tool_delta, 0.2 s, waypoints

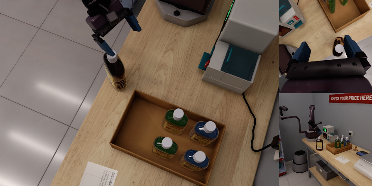R -56 641 406, 51 75 -42, -69 7 -72, 94. Camera 897, -1 94 35, 100 1 0

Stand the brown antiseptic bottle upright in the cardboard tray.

R450513485491510504500
